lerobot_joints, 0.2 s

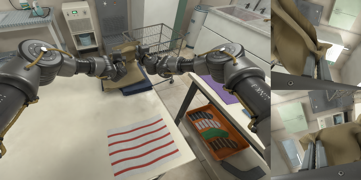R joints 86 14 -124 66 18 -39 18, 839 -82 1063, 96 25 -9, -9 -1 -100, 4. L joints 92 0 -129 67 -11 -61 50, 812 37 1056, 100 -1 -10, 10 2 100, 7. Torso joints 780. Base. Head -5 48. Camera 129 -7 1474, 67 -6 -74, -9 -100 0
{"right_j1.pos": 86.3, "right_j2.pos": 13.8, "right_j3.pos": -123.9, "right_j4.pos": 65.8, "right_j5.pos": 18.1, "right_j6.pos": -39.3, "right_j7.pos": 18.3, "right_grip.pos": 4, "left_j1.pos": 91.5, "left_j2.pos": 0.1, "left_j3.pos": -129.4, "left_j4.pos": 66.6, "left_j5.pos": -10.8, "left_j6.pos": -61.4, "left_j7.pos": 50.3, "left_grip.pos": 6, "t1.pos": 779.8, "forward.pos": 0.0, "left.pos": 0.0, "turn_left.pos": 0.0, "pan.pos": -5.0, "tilt.pos": 47.9}

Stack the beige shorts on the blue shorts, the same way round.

{"right_j1.pos": 85.6, "right_j2.pos": 14.8, "right_j3.pos": -125.4, "right_j4.pos": 68.4, "right_j5.pos": 21.8, "right_j6.pos": -41.3, "right_j7.pos": 16.5, "right_grip.pos": 0, "left_j1.pos": 90.8, "left_j2.pos": 0.0, "left_j3.pos": -129.6, "left_j4.pos": 68.6, "left_j5.pos": -10.7, "left_j6.pos": -64.4, "left_j7.pos": 50.3, "left_grip.pos": 4, "t1.pos": 779.8, "forward.pos": -0.1, "left.pos": 0.0, "turn_left.pos": 0.0, "pan.pos": -5.1, "tilt.pos": 47.9}
